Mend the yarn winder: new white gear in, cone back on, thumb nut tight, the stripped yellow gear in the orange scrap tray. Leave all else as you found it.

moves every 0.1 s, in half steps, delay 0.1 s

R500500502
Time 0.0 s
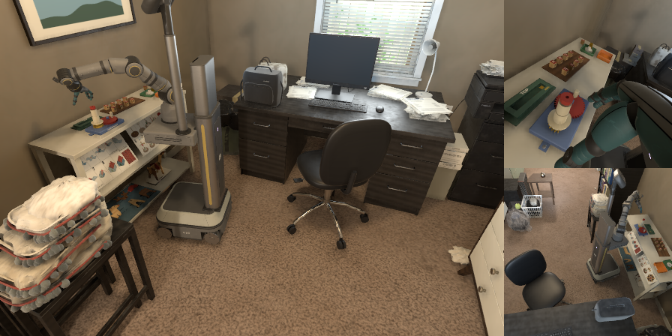C534 R268654642464592515541502591081t513490603i518589604m503590605e346609646

B496496500
B488486500
B477475500
R505494507 B470467500
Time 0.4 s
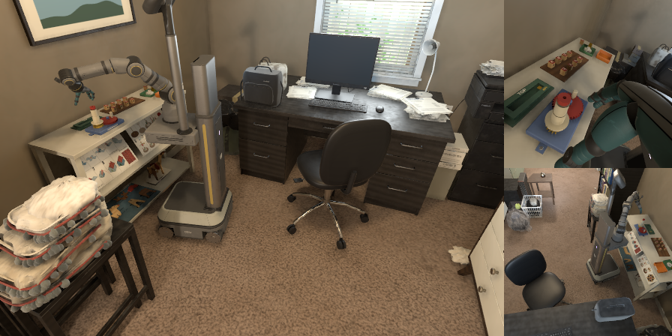C534 R271654645464592515541501591081t513490603i518589604m503590605e349609648

B469466500
B475472500
B486485500
hold
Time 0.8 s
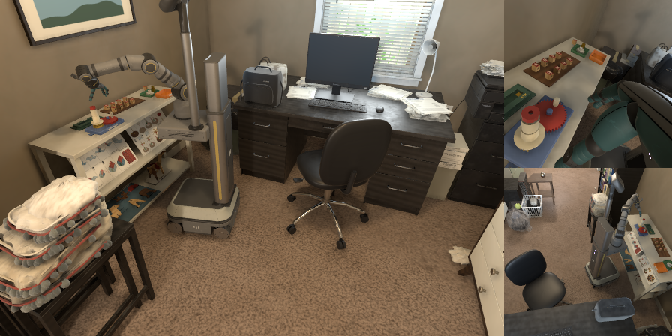C534 R286653656464592515541502591081t513490603i518589604m503590605e362609659

hold
hold
hold
hold
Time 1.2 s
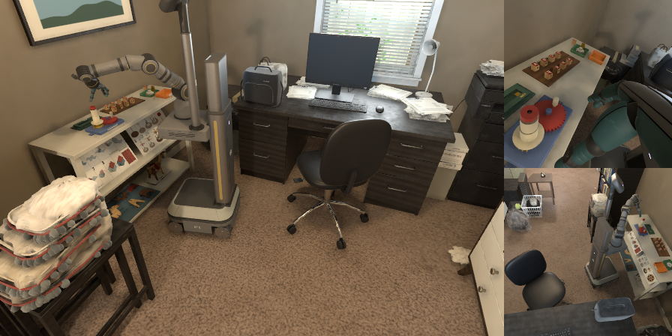C534 R285654656464592515541502591081t513490603i518589604m503590605e363610660

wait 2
Rm500498500
Ri498500500m500483498
Ri496500500m500460486
Ri496500500m501453466
Ri497500500m502468462
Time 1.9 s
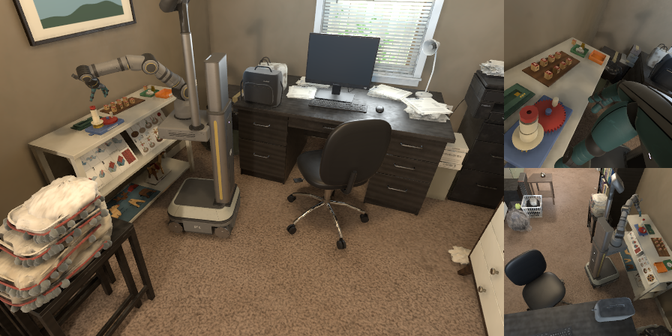C534 R285653656464592515541502591077t513490603i516589604m503569602e363609660

Rm501487473
Rm501497488
hold
Rt500501500i500499500
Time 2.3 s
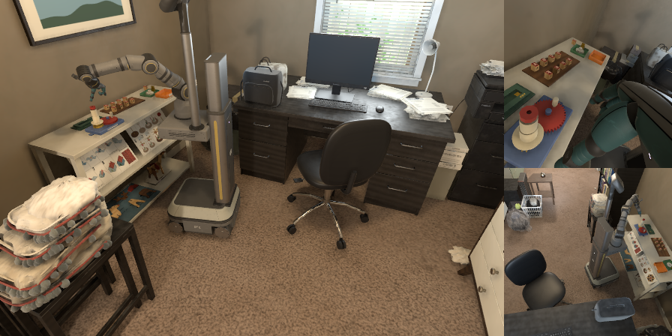C534 R285653656464592515541502591061t513490603i513589604m505537564e363609660

R491504508499492496500t500506501i500494501
R478510514497480492500t500511501i500489501
R463516522495462485500t500515501i500486501
R456518526494446479500t500513500i500487500
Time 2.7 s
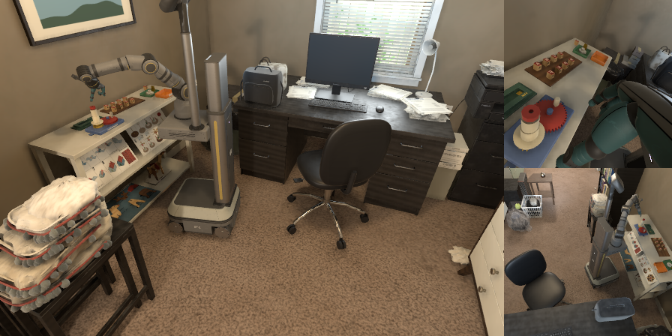C534 R284654656465593513537501593051t513495604i513582605m505536563e363609660

R454520528496432474500t500512500i500489500
R456520528498420474500t500509500i500491500m500500499
R456522526502414473500t500501500i500499500m500501500
R457522523506412477500t500504500i500495500
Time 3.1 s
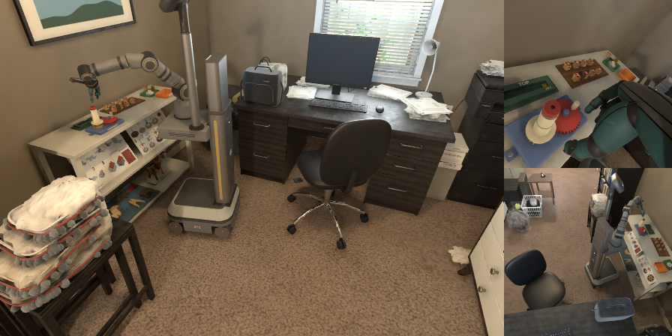C534 R276658660477597499500501600028t513511605i513567605m505536562e362607665

R459524519508416478500t501520496i502479495m500500498
R463524519509422482500t500501500i500501500m500499500
R467524518510434486500
R468522516509444490500m500500501
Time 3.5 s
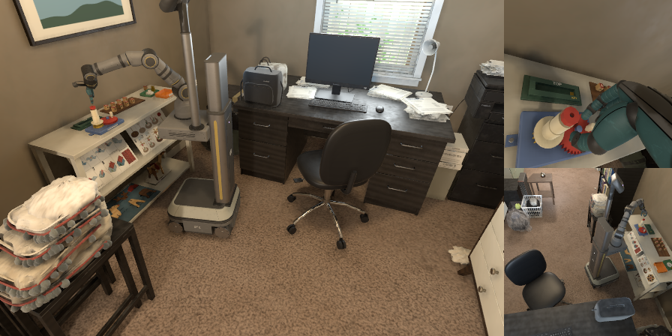C534 R270663664493600496450500587011t513522603i514555604m505537561e362605670

R472522515507456493500
R476522512505466495500t500498500
R484516511503480495500
R491508506502490498500
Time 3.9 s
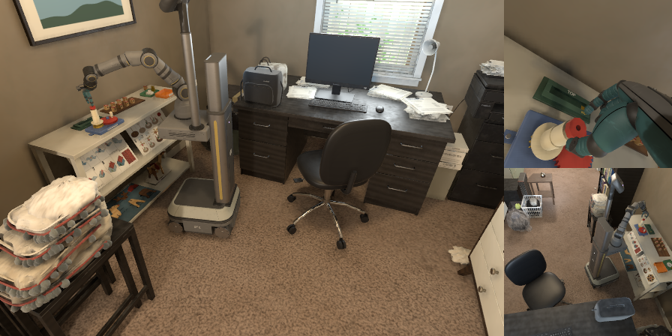C534 R265667666499600499427500568026t513513605i513567605m505536562e360605673

hold
hold
hold
R508510509
R515518514
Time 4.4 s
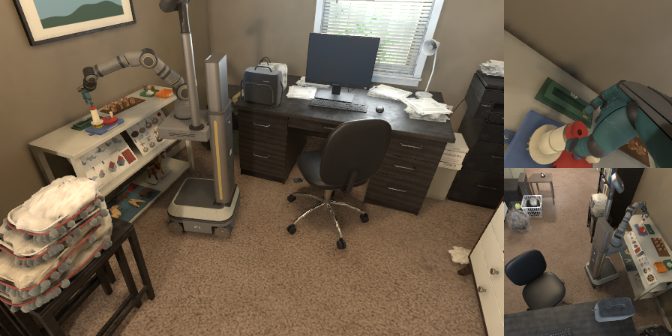C534 R263668667500600500424500565027t513512605i513567605m505536562e359606673

R515526514
R507524507
R503518504
hold
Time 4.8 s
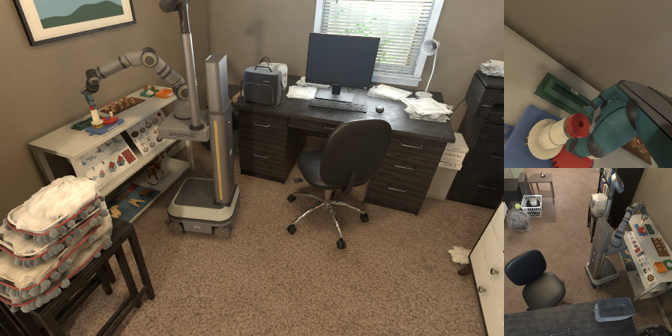C534 R265672668500600500424500565027t513512605i513567605m505536562e360605674

hold
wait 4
R499498504
hold
hold
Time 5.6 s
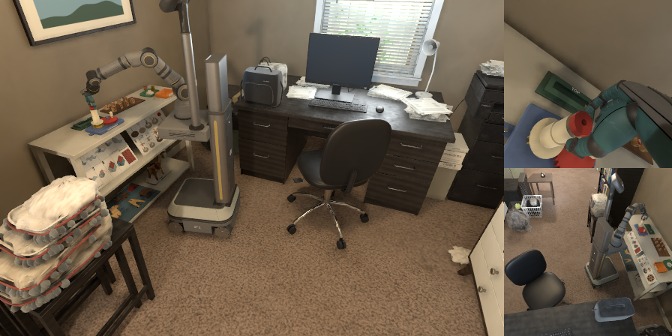C534 R265673668500600500424500565027t513512605i513567605m505536562e360605673

hold
Rt500503500i500497500
R500500500500498500500t500509500i500492500
R500500500500500500500t500512500i500488500
Rt500511500i500489500
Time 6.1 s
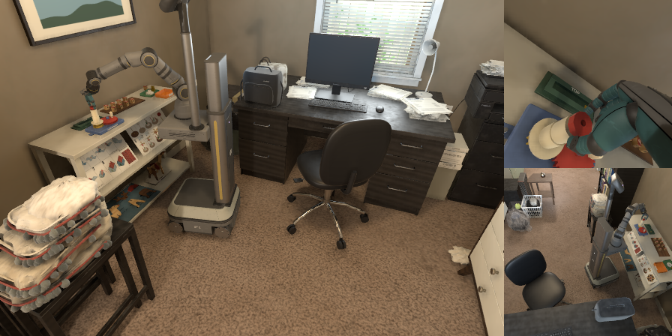C534 R265673669500600500424500565019t513517605i513562605m505536562e360605674

Rt500502499i500496499
Rt501508497i502489497m500500498
Rt502515495i503482494m500500497
Rt502516495
Rt501518494i502479493m500500497
hold
Rm500500497
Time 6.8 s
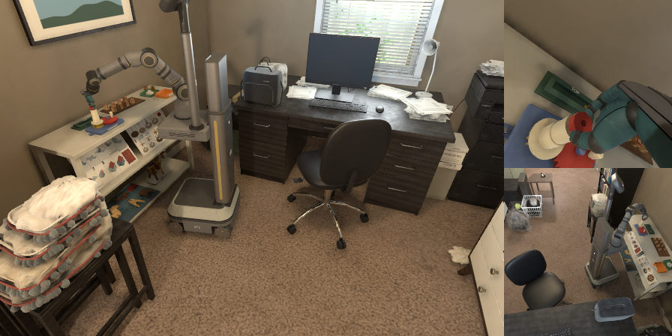C534 R265673669500600500424500565013t513523604i512559605m506537559e360605673

R500498502500496500500t502518495
R502498502500482500500
R502498502500464500500m500500498
R502498502498440500500
R500498500498422500500
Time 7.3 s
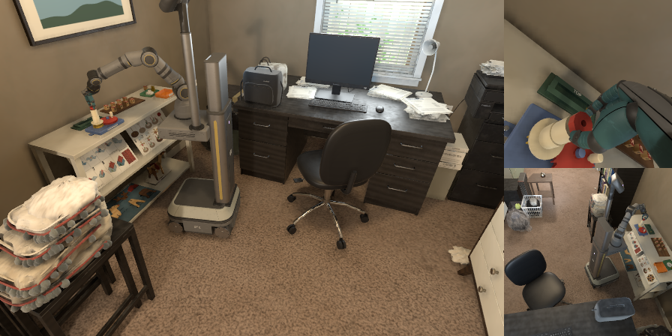C534 R265673669500600500418500558013t514523604i512559605m506537556e361604675

R500498500498410500500t498518494m500501498
R500498498500406500500t494517494
R499500496500406500500
R500500498500406500500
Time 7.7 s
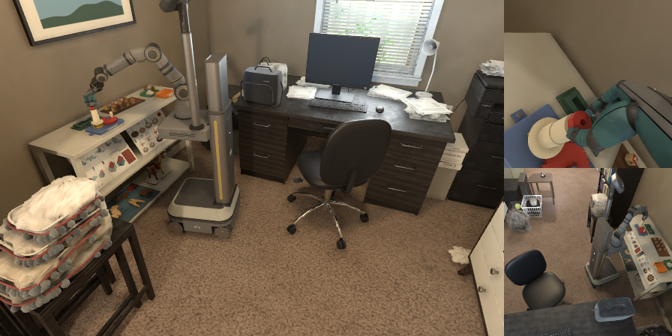C534 R265673669501600500401501511013t517523604i512559605m506537553e364600684

R500500500500408500500
R500498502498412500500
R500498502498438502500
hold
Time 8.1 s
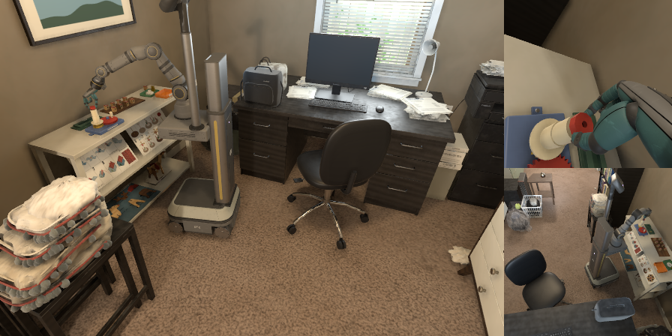C534 R265673669501600501410501457013t510522604i512559605m506538553e361602697

R500498500500490502500t503518495
hold
hold
hold
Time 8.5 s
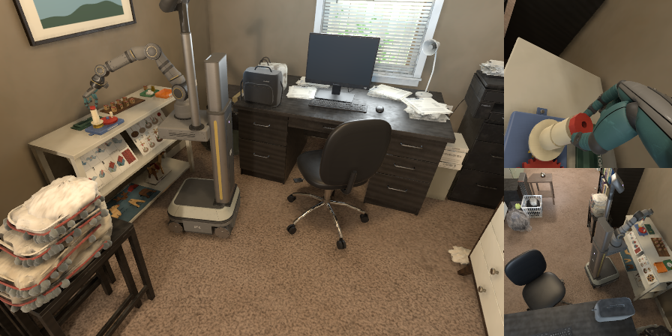C534 R265673669500600500417500445014t511522604i512558605m506538553e359603700

hold
hold
R502500500
hold
Rt503520494i503481494
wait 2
R500498502t502510498i502490498
R497498505t500499500i500499500
R478500504500504498500i500501500
R460500503500508500500t500499500i500501500
R451500500500512500500t499499500i500503500
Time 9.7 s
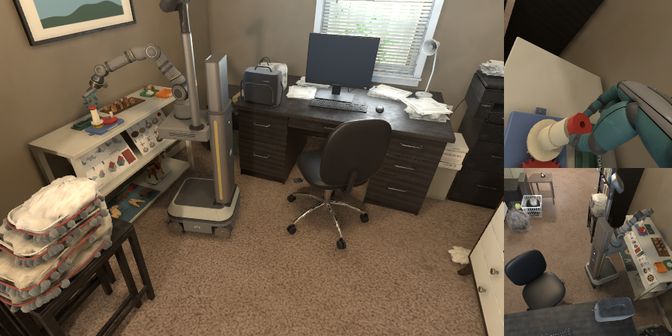C534 R264673669500600500416501446018t512517605i512559605m506538553e358604700

R455500496500514502500t499503499i500503500
R463502488500514500500t501501499i500505500m500499503
R472500480500514500500t504502499m500500505
R485498474500514500500t506502500m500500505
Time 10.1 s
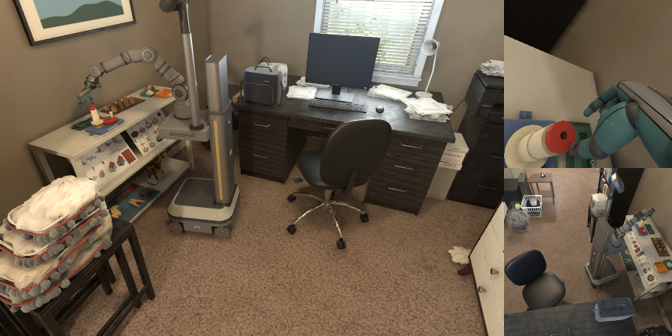C534 R256673669501600501412501452027t508511604i512563605m506537555e353608698

R497498470498514502500t507503500m500500505
R511498470498514502500t509503501m500499504
R522500474500514500500t510500501i500501500m500500503
R530500487500514500500t510496501
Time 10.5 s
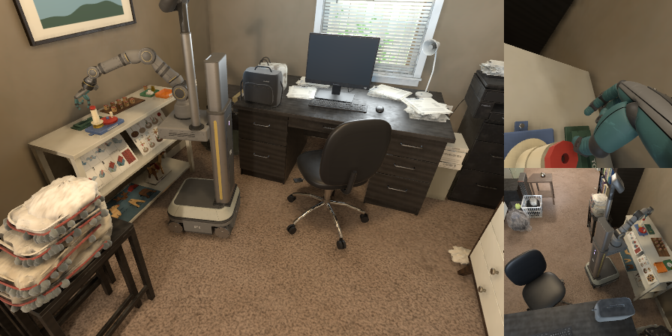C534 R255673664500600500409500460018t510520603i512565605m506536561e353608694

R533502501500516500500t507493501
R529500515500514500500t503491501
R525500526500514500500t500491501
R514498532500514500500t498493500
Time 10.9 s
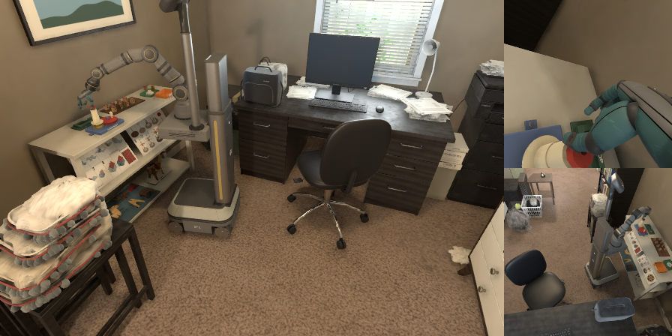C534 R261673664500600500405500468024t519514604i512566605m506537562e357604692

R502500536500514500500t496496500
R490498534500514500500t494497500
R479500532500512500500t493500500
R471500521500514500500t492503500
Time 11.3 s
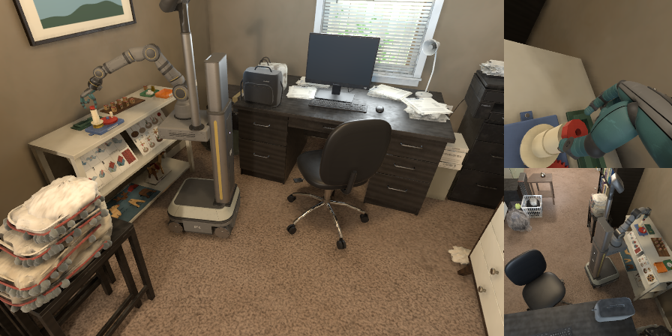C534 R261673669500600500403500476033t519506605i512566605m506537562e360602692

R467500510500512500500t492507500
R467498495500514500500t494509500
R471498485500512500500t498511500
R482498475500514502500t502511500
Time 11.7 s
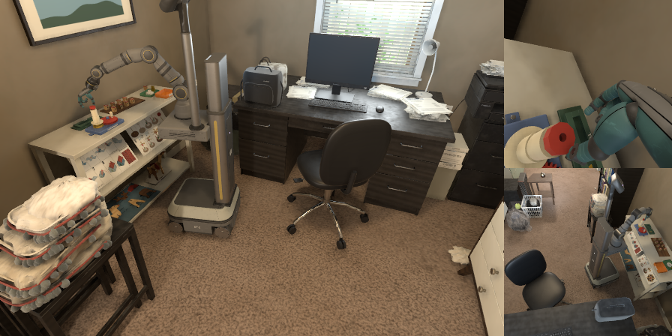C534 R256673671501600500401501484032t507507604i512566605m506537562e356605691

R493498471500514502500t505510500
R507500470500514500500t507507500
R518500473500514500500t509502500
R528502483500514500500t509497501
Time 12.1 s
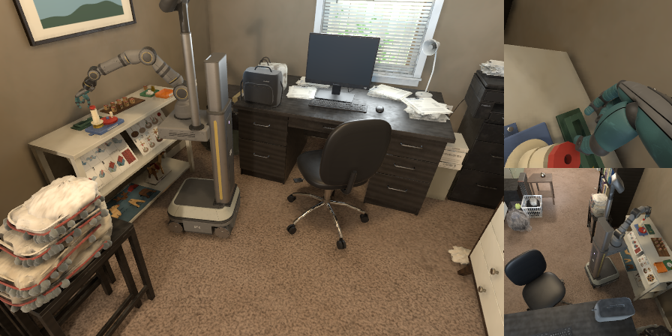C534 R255672667500600500400500492017t507522603i512566605m506537562e355606687

R532502495500514500500t508492502
R532502509500514500500t505489502
R528502522500514500500t501487501
R519500531500512500500t497487501
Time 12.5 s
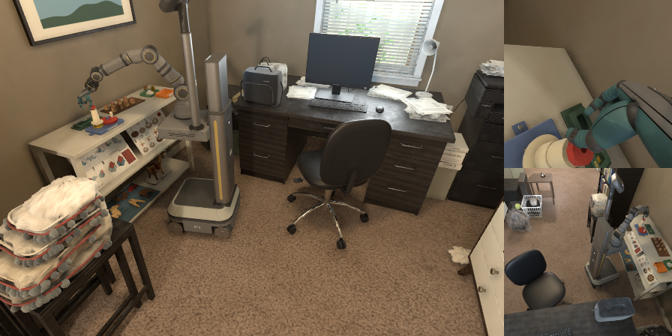C534 R260673666500600500400500501019t520520604i512566605m506537562e359603684

R508500537500512500500t494489500
R495500539500512498500t492493500
R484500535500514500500t491498500
R476500524500514500500t491503500
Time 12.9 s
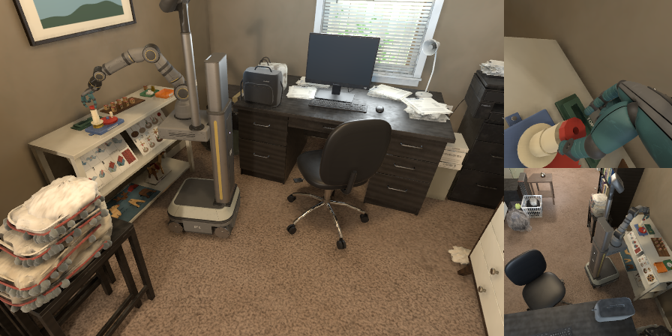C534 R261673671500600500400500509034t517504604i512566605m506537562e361602684

R470498513500514500500t493507500
R467498499500512500500t496509500
R472498489500512500500t499511500
R480498479500512502500t503511500
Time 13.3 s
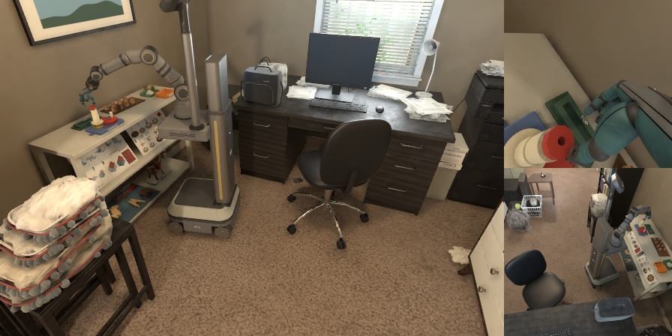C534 R256673674500600500401500517032t506506604i512566605m506537562e358604683

R489498471500514502500t506510500
R503500469500514500500t509506501
R513502471500514500500t510501501
R525502480500514500500t510496501
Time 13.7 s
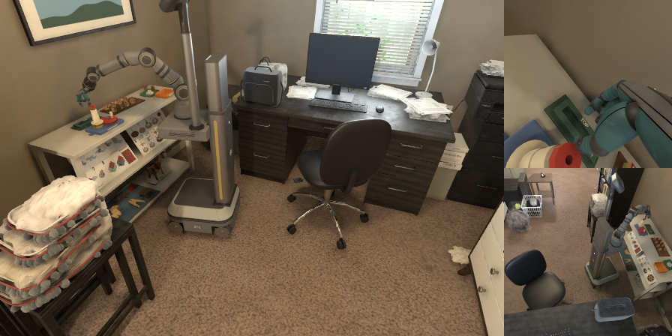C534 R255672670500600500403500525016t508522603i512566605m506537562e356606680

R533502488500514500500t508491502
R535502502500514498500t504487502
R533502517500514498500t499485502
R523502529500514500500t495486501
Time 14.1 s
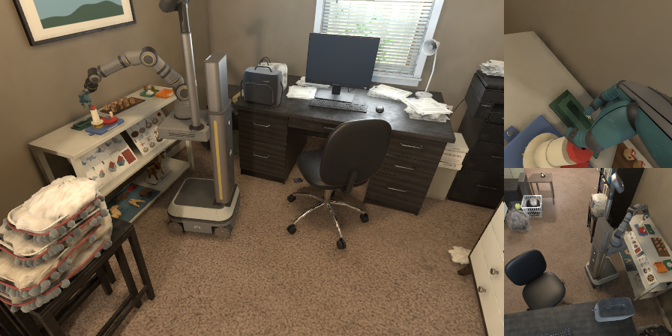C534 R260672668500600500406500533020t521519604i512566605m506537562e359604677

R514500534502512500500t493490500
R507500527502508500500t492495500
Rt491500499
Rt492504499
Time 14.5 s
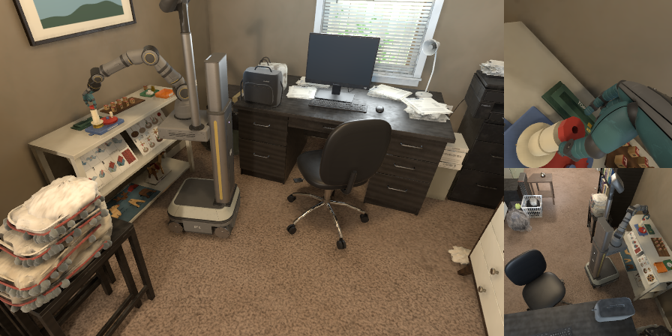C534 R262672672500600500408500539034t517504605i512566605m506537562e361603677

Rt494506499
Rt497506500
Rt499506500
hold
R498500502t501505500
R496500503t502506500
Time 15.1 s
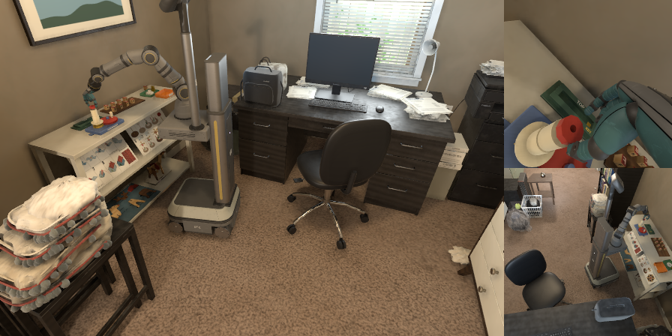C534 R262672673500600500408500539029t509510604i512566605m506537562e362603678

Rt503506500
Rt503507500
Rt504507500
Rt504508500
Rt505509500
R493500505
R486500515t505510500
R477500520t506510500
R470500517t506512500
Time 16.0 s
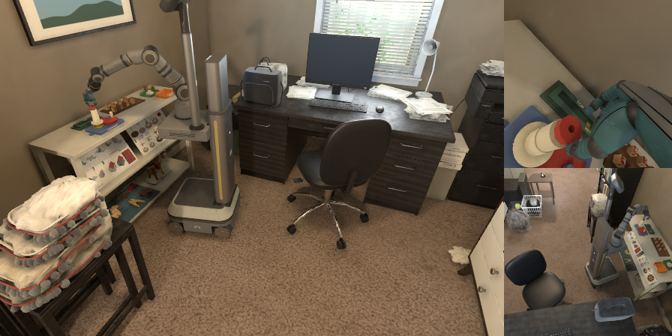C534 R262672673501600500408500539029t510509605i512566605m506537562e361603678

R466500506
R466500490t507509499
R474502478t507505499
R483500470t506500500
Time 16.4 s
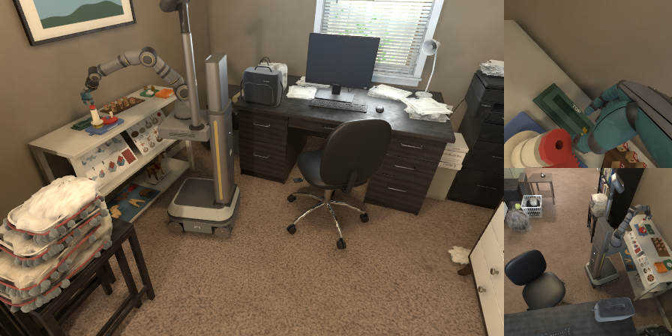C534 R257672676500600500408500539018t512520604i512566605m506537562e357606678

R497500470t501495500
R507498472t497493500
R519500479t496492500
R528500487t495491500
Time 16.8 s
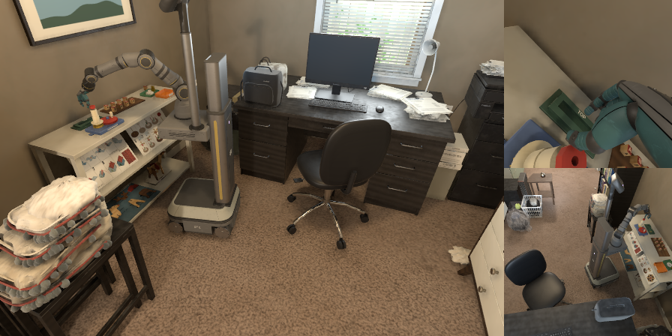C534 R255672670500600500408500539019t517520604i512566605m506537562e356607676

R533500501t495490501
R535500512t494489501
R527500526t493490500
R516500536t491493500
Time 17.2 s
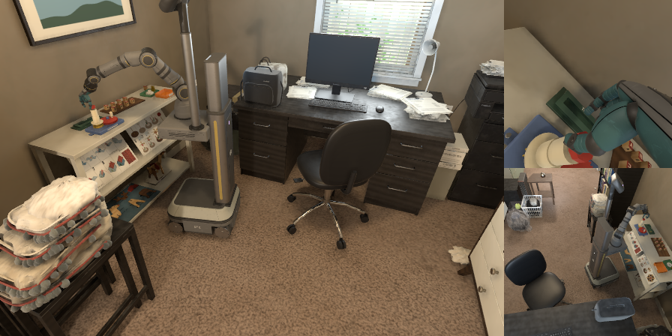C534 R260672668500600500408500539025t517513604i512566605m506537562e359605676

R502498538t491498500
R490498536t493503500
R480498528t496506500
R472500517t500506500
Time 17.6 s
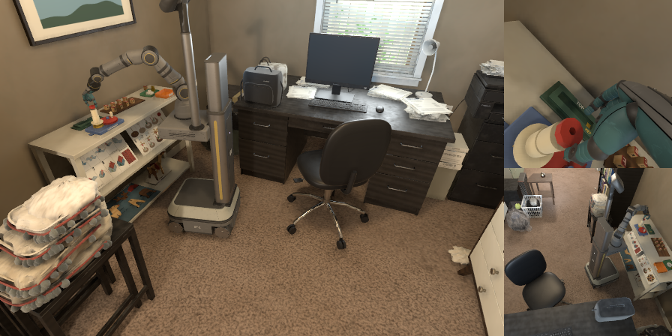C534 R261672674500600500408500540033t508505604i512566605m506537562e361603678

R470500503t502507500
R470500491t504507500
R476500480t506507500
R485500470t508506500
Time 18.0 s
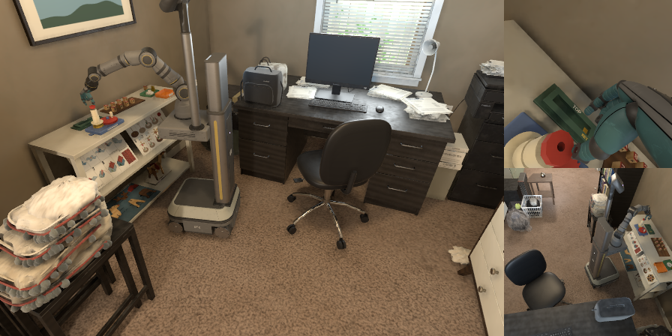C534 R257672675501600500408500539028t505510604i512566605m506537562e357606678

R498500466t509502500
R511500468t509498501
R522502474t508494501
R532502484t505491501
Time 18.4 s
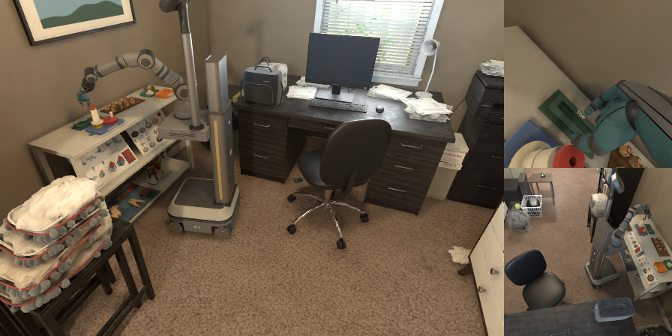C534 R255672670500600500408500539017t512522603i512566605m506537562e356607676

R535502500t502489501
R533500513t498489501
R529498517t496493501
R532498507t494497500
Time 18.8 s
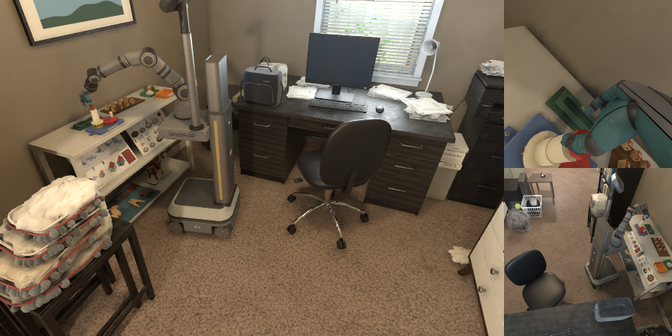C534 R260672668500600500408500539027t520511604i512566605m506537562e360604676

R528498499t494501500
Rt496503500
Rt498504500
hold
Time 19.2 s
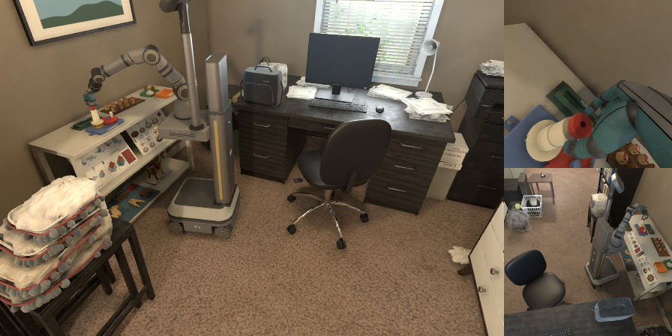C534 R265672669500600500408500539029t513509605i512566605m506537562e364602676

hold
hold
Rt500505500i500494500
Rt500511500i500489500
Rt500512500i501488500
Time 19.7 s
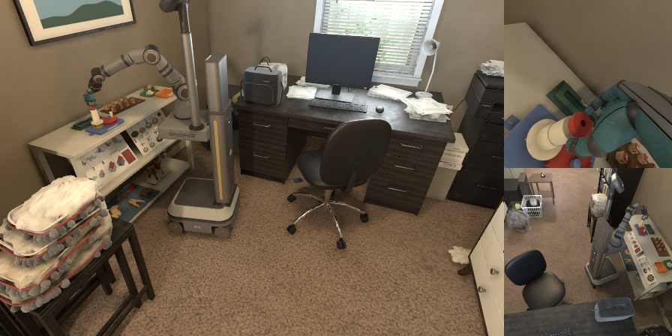C534 R265672669500600500408500539025t513513605i512564605m506537562e364602677

Rt500508500i501499500
R500500500t500502499i501496499
R500500500t501506498i501491498m500500497
Ri501490498
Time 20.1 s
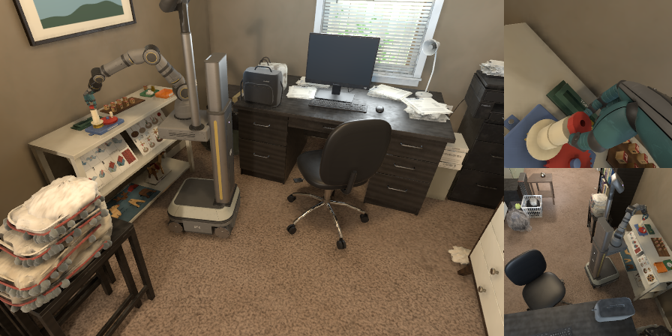C534 R265672669500600500408500539017t512519605i513560606m506537562e364602677

Rt501509498i501488497
Rm500500497
R500498500500498500500
R500498500500482500500t502510498m500500497
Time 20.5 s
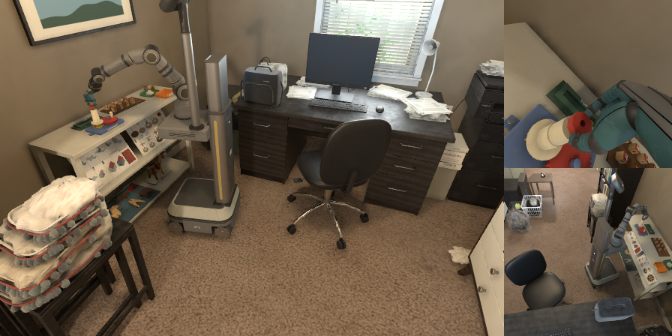C534 R265672669500600500408500539016t512519604i512558605m506537558e364602676

R500498500498462500500
R500500500498438500500m500500498
R502502502498418500500t502507499i502492499m500500498
R502500500500408500500t501504499i501494499
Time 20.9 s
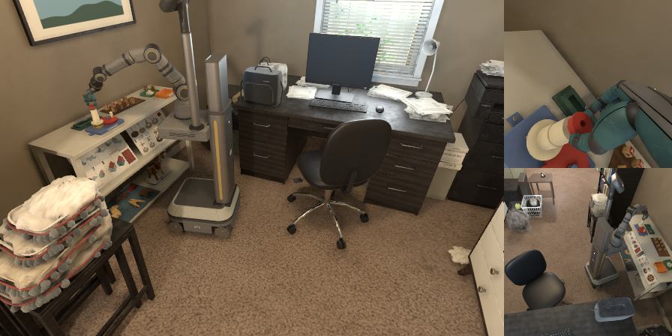C534 R265672669500600500402500521016t512519604i512559605m506537555e364601680

R500500502500402500500m500500501
R500498500500402500500i501492498
R500498500500400500500t502506499i502491498
R500498500498400500500t502507499i502490498
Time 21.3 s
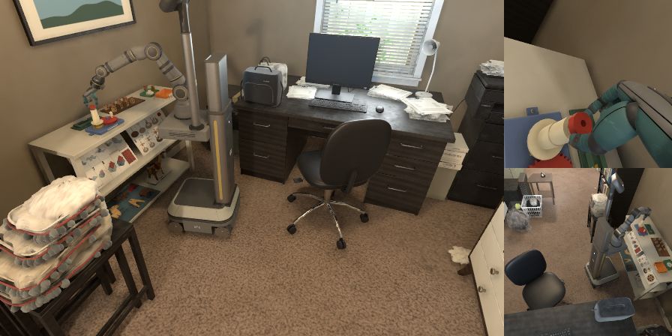C534 R265672669501600501406501465016t512519604i512559605m506537555e362601693

R500498502498406500500t502508499m500500499
R502496502498434500500i501490498m500500498
R502494502t502509499i501490498
R502494500i501489498m500501498
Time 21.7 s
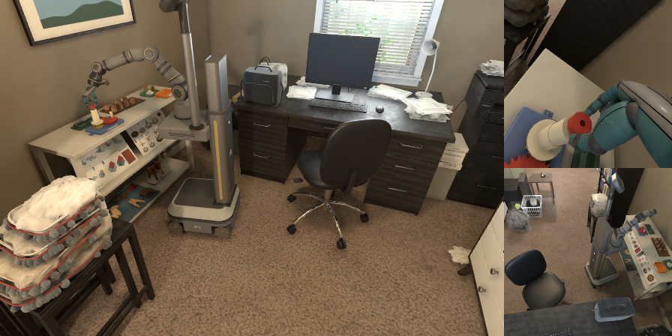C534 R265672669500600500439500421016t512519604i512559605m506537555e354608703

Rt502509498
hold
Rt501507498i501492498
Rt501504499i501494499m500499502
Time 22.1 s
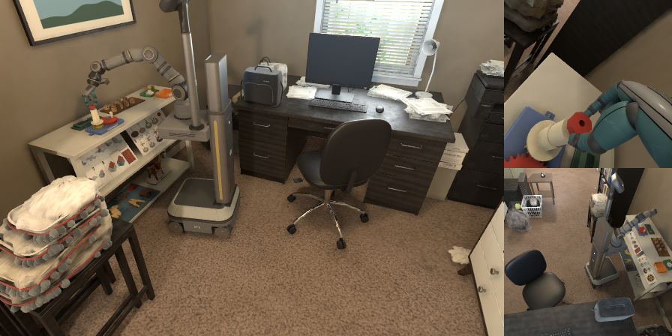C534 R265671669500600500442500418016t513519605i512558606m506538553e353609704

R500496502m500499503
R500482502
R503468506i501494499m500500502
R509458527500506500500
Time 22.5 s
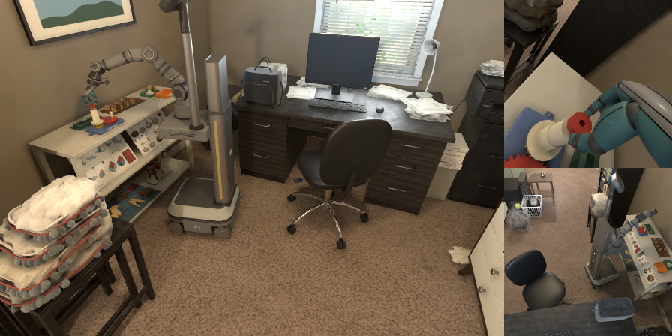C534 R265670669500600500442500418017t513519604i512559606m506537555e353608704

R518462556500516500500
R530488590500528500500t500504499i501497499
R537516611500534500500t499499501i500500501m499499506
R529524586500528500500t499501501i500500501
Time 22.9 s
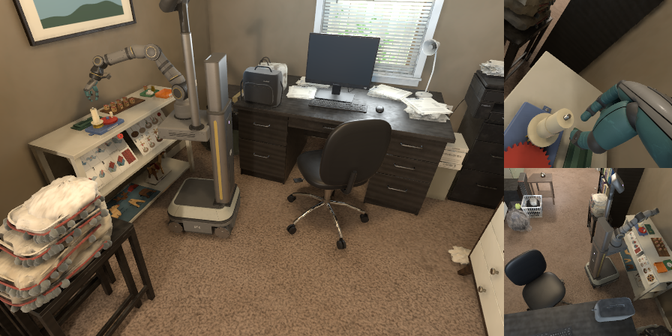C534 R268664677500600500436500423009t514523603i513553605m506537556e359604705

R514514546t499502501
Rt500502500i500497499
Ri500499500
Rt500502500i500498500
